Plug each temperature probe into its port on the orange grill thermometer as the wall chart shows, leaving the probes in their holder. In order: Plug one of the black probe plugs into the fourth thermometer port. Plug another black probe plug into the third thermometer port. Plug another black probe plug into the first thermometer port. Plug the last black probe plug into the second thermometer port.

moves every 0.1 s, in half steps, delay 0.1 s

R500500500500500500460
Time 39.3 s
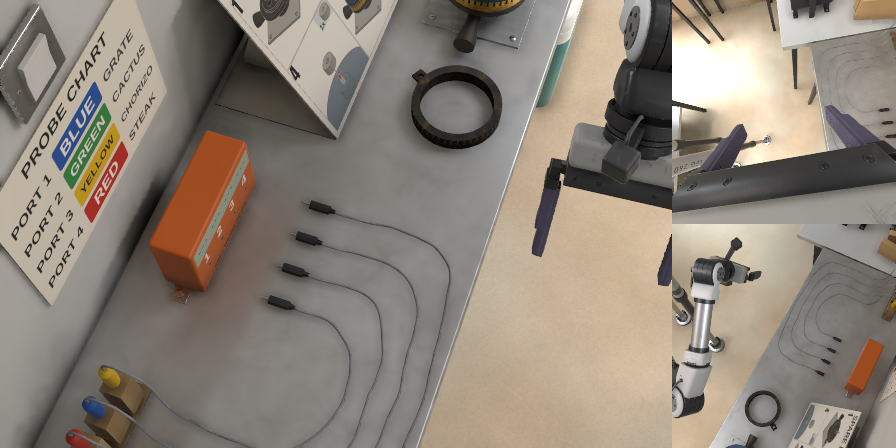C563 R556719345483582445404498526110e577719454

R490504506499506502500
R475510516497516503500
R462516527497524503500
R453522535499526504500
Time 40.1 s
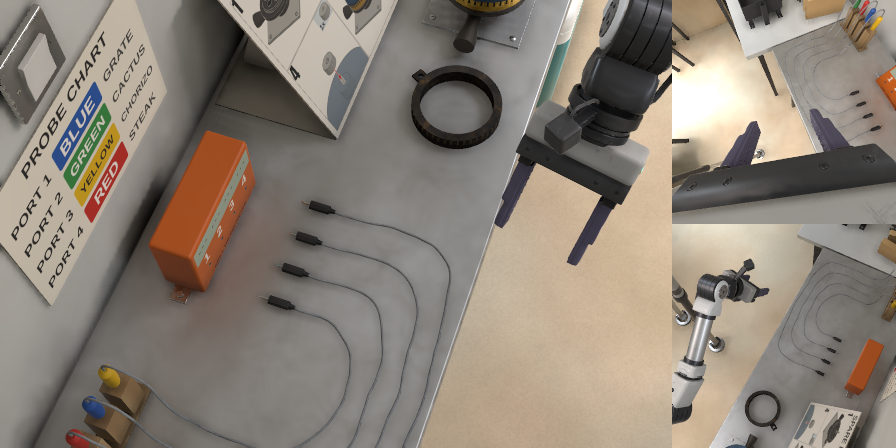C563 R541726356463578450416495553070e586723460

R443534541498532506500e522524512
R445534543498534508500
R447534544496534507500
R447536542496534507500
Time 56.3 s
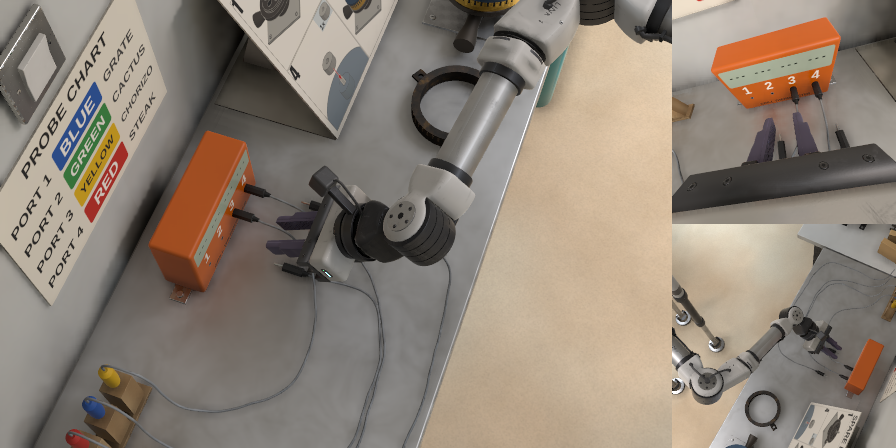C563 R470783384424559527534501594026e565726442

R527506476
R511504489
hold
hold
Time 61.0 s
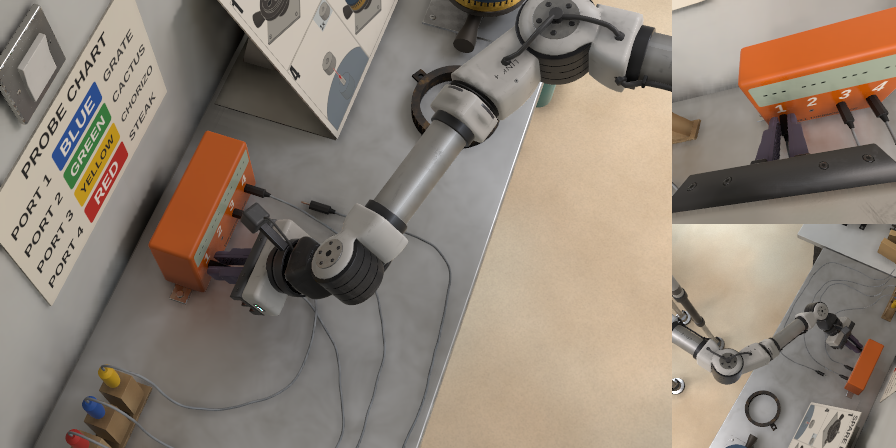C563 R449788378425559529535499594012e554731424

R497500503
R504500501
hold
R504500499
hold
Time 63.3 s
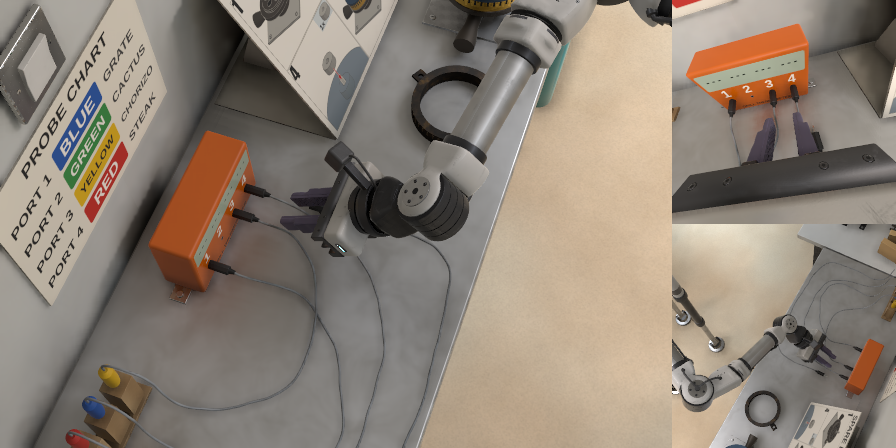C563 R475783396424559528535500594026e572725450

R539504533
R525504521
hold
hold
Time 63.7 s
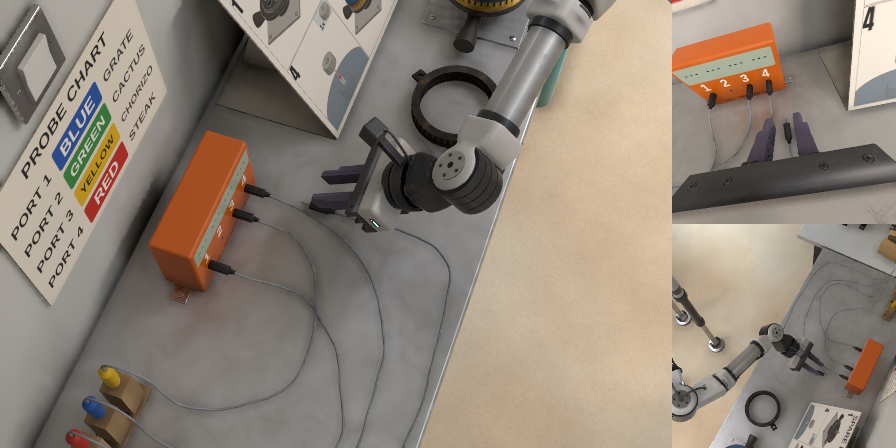C563 R483784403424559527534500594026e581724457

hold
hold
R493516502500500500495
R489536503
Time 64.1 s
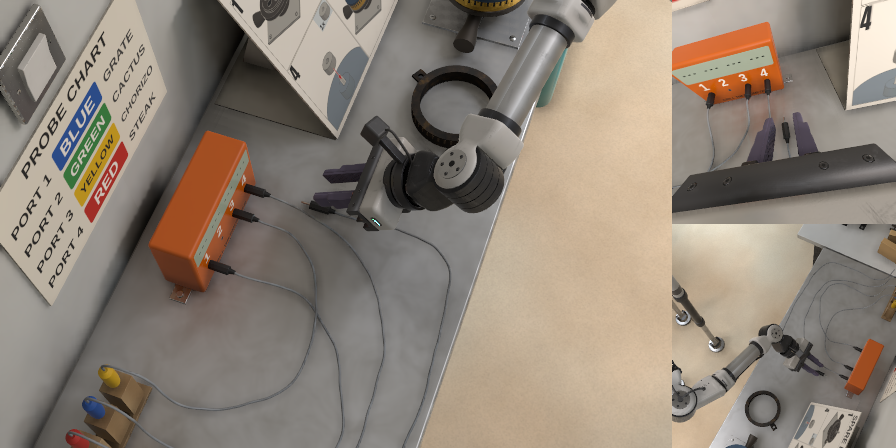C563 R483784403424559527534500594026e581724457

R487546501
R490544499e489522489
R495534497
R499522496
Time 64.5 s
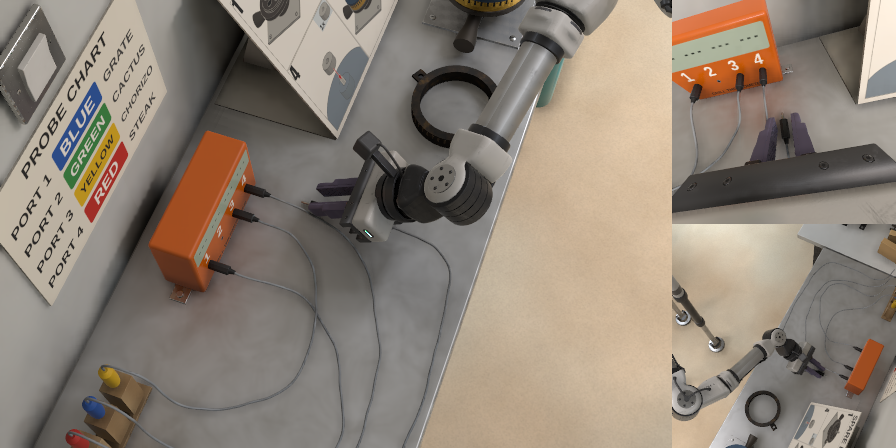C563 R481793404424559527534500594021e579729455

R499512496
hold
hold
R500498500501500498479
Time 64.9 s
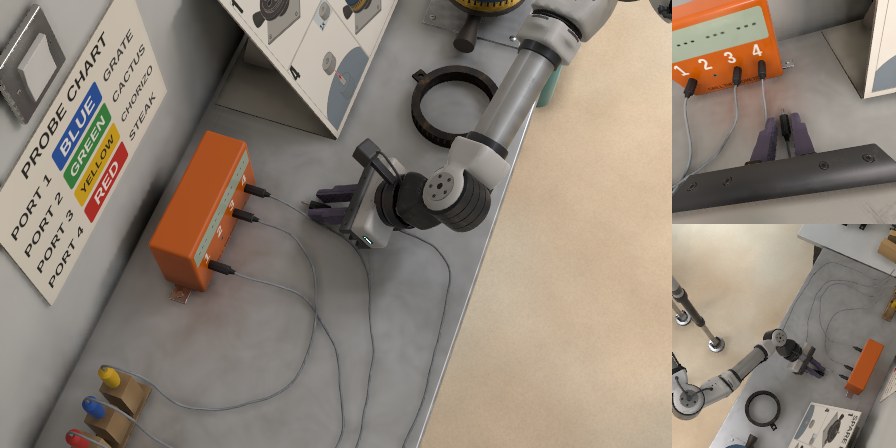C563 R481796403424559527534500594021e579731454

hold
hold
hold
hold
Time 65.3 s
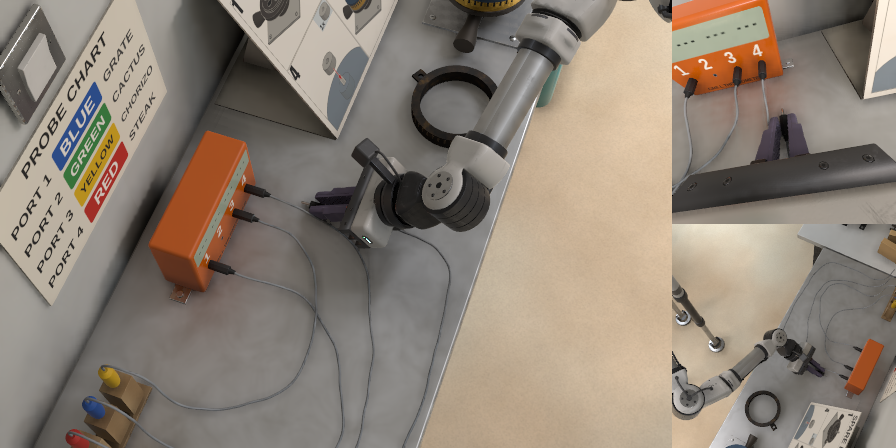C563 R481795403424559527534500594012e579731454

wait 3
R500478500
R495456497
R476446481
R457450459e459474466
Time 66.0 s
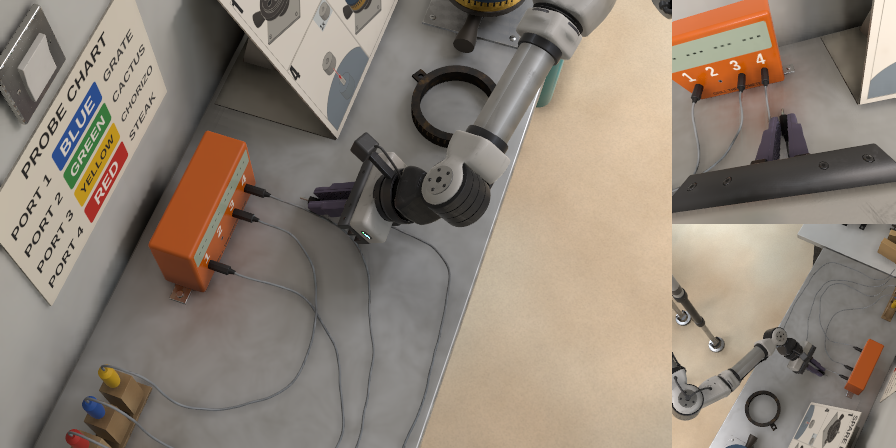C563 R480791403424559527534500594012e579729455

R441468443e445484450
R433488432e440502438
R436504439498500499500e446512438
R446510454e457512445
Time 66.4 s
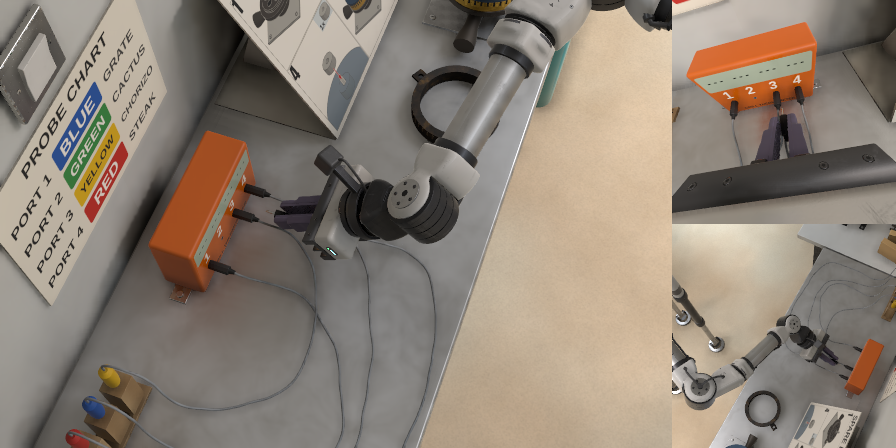C563 R469784392425560527534500594012e568726444

R460516473
R473520486
R486514498
hold
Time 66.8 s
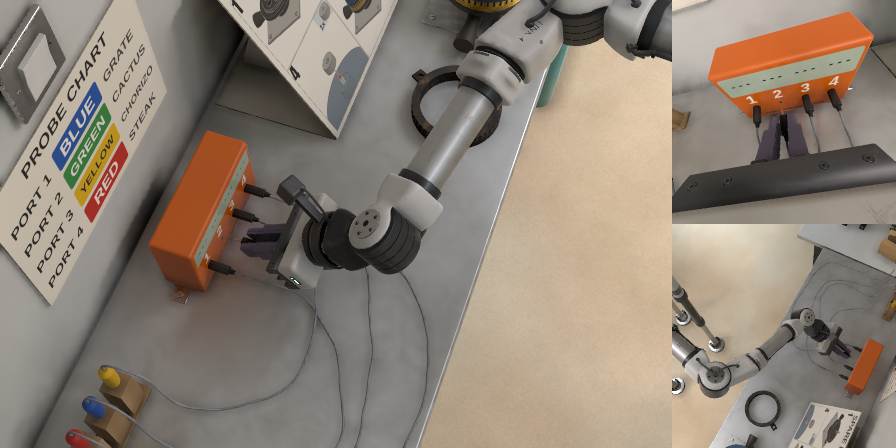C563 R459787385425560527534500594012e561729436

hold
hold
R493502502
R486502507
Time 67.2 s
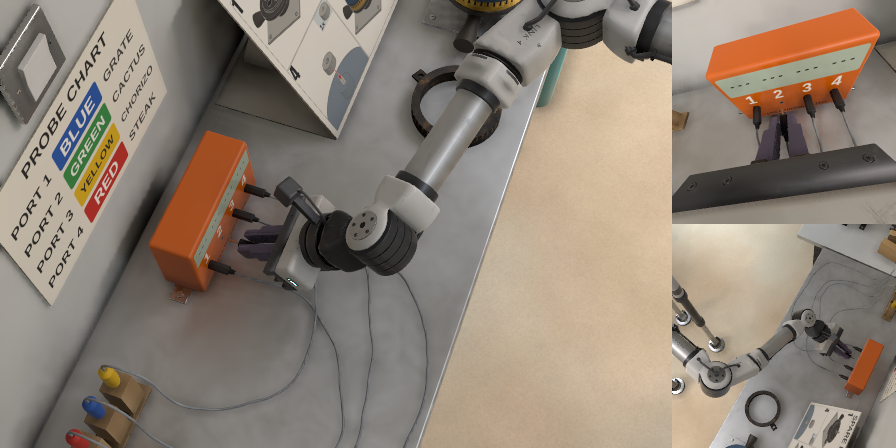C563 R459788385425560527534500594012e561729435

R481502507
R484502506
R484500504
R484498506
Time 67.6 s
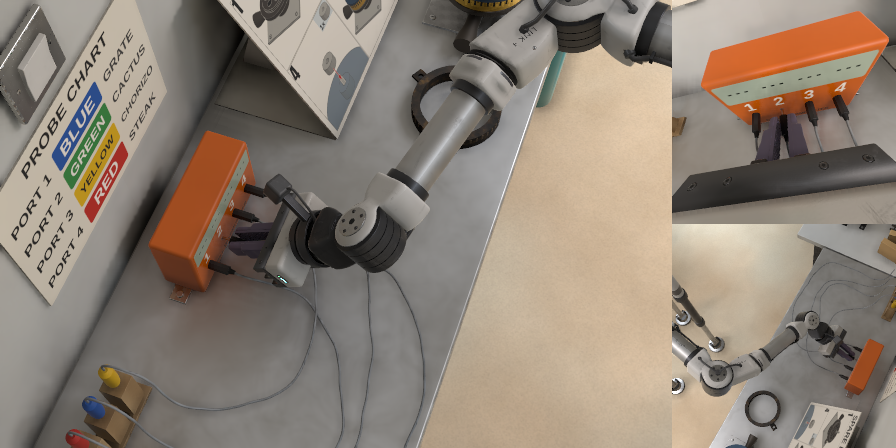C563 R455788386425560527534500594012e560730434

R481498507
R481498507
R481498507
R481498507
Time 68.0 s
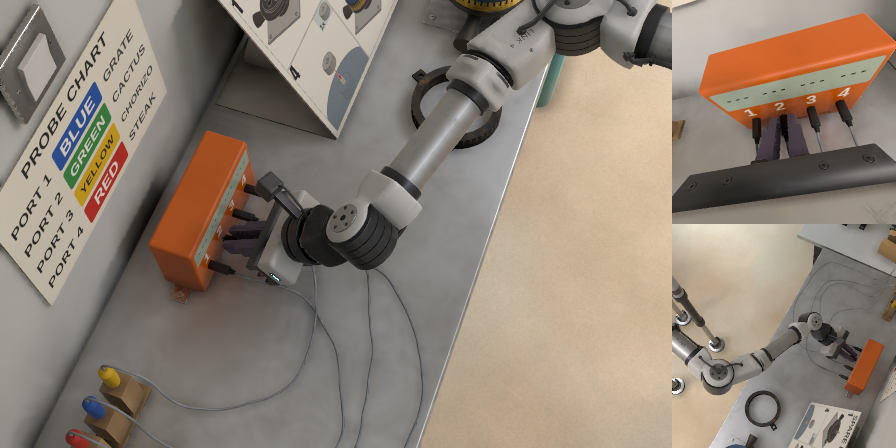C563 R453788387426561527534500594012e559730433

hold
R491498504
R497498503
R504498501
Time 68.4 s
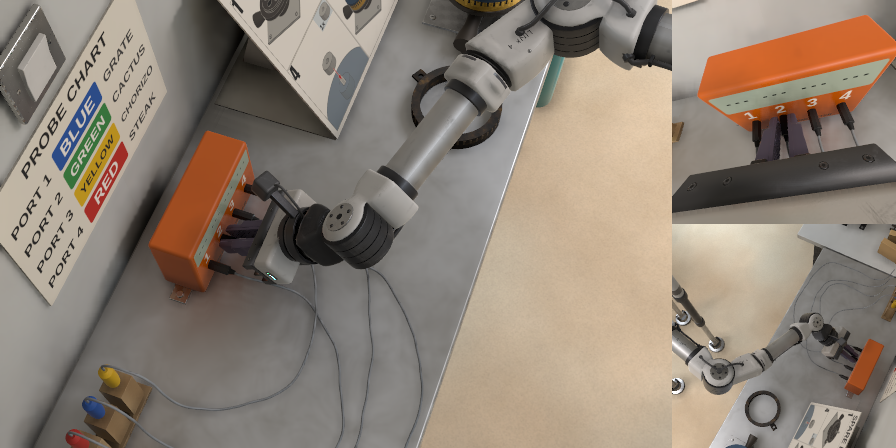C563 R452788387426561527534500594012e559730433

R504498499
hold
hold
R504498499500500500514
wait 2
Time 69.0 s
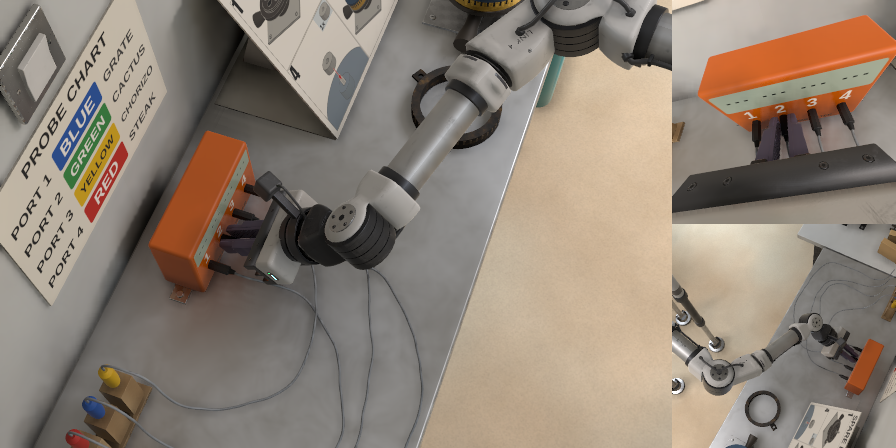C563 R452788387425560526533501594012e559730434

hold
hold
hold
R505492497
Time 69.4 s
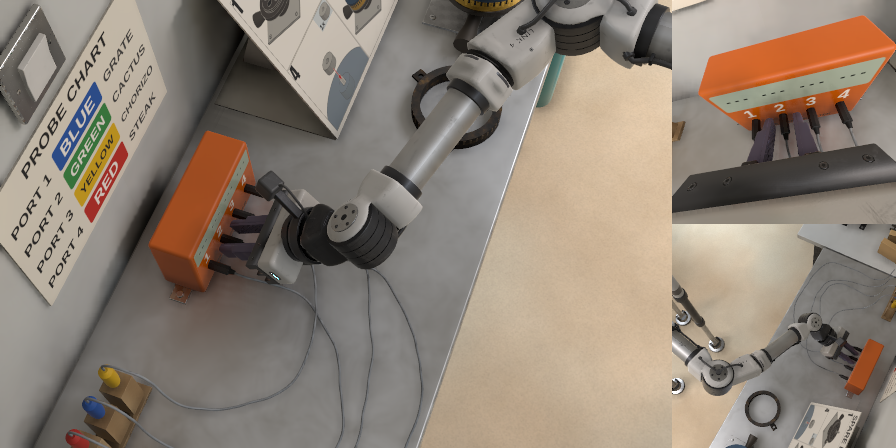C563 R453788387425560527534501594026e560730434

R514480493
R527468491500500500540e504476509
R541460486502500501540
R555454482502500501540
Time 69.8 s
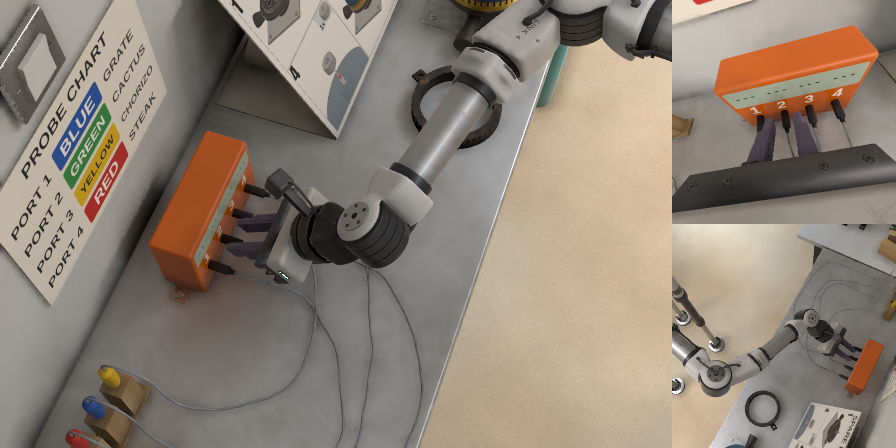C563 R457783385425560527534500594026e560727435

R564450478500500500540
R566446478500502500532
R566444476e511462513
R560450477
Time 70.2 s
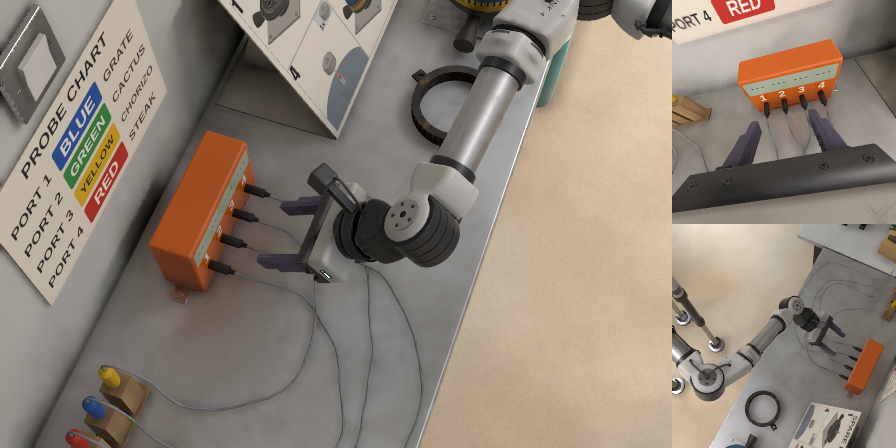C563 R471772380424560527534500594070e563721440

R553456481
R543464485
R534472488
R521482493
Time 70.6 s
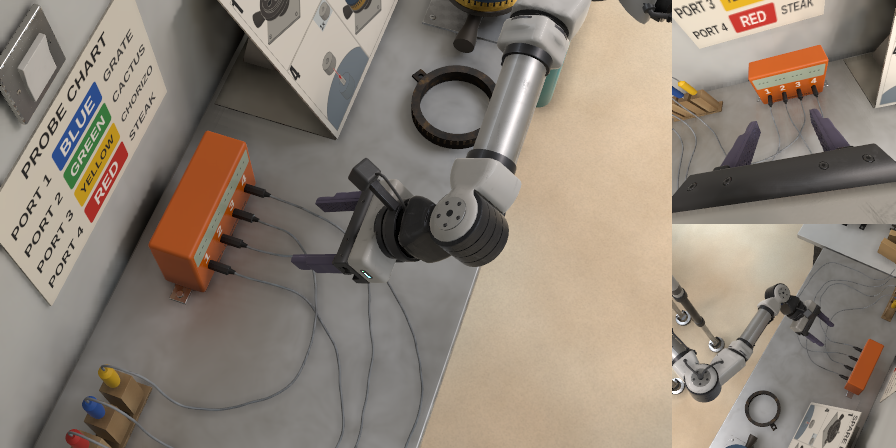C563 R482763377424560527534500594070e565715442

R509492496
hold
hold
hold
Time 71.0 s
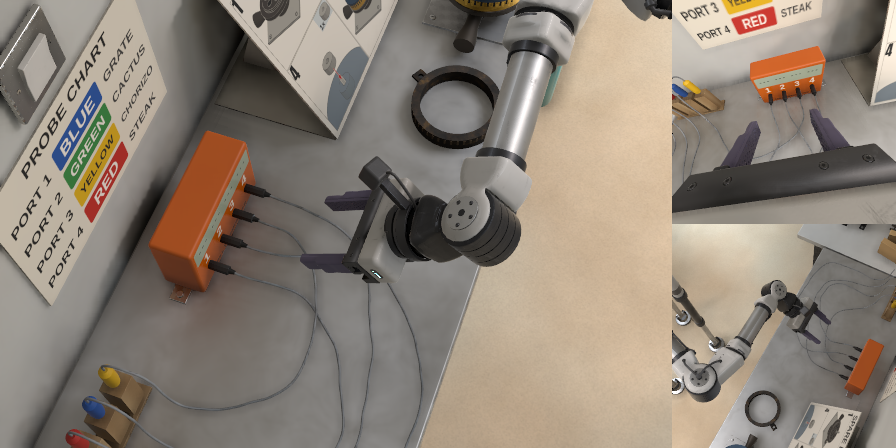C563 R484761376425560527534500594070e566714442

hold
hold
hold
hold
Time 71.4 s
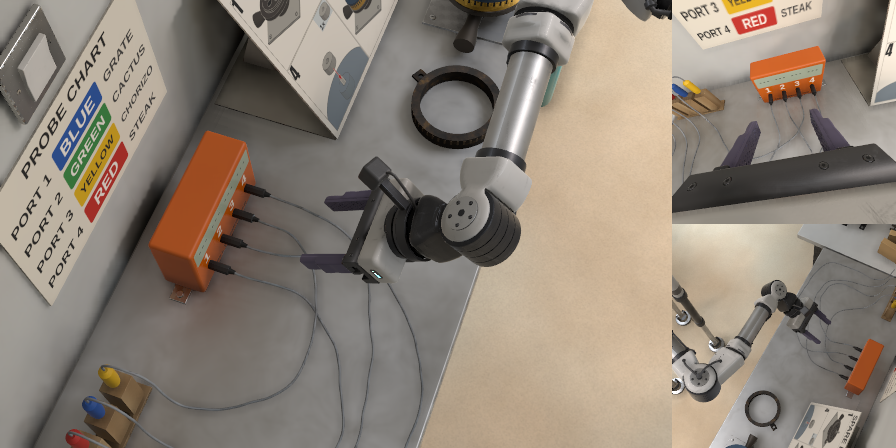C563 R484761376425560527534500594070e565714442

hold
hold
hold
hold
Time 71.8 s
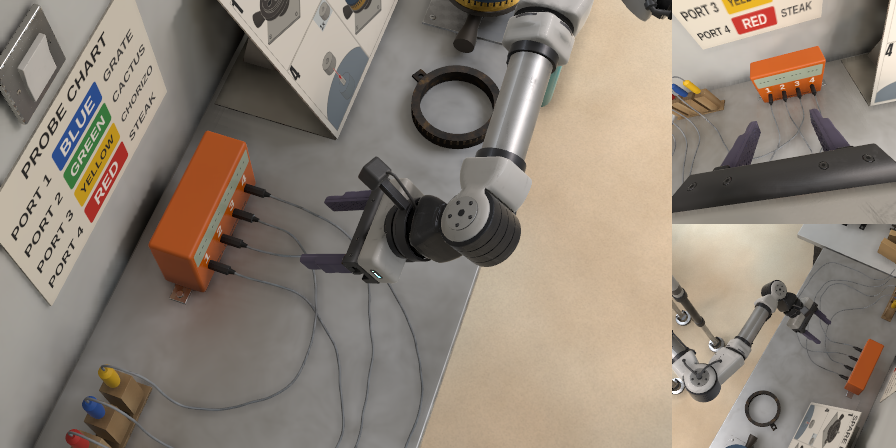C563 R484761376425560527534500594070e565714442

done
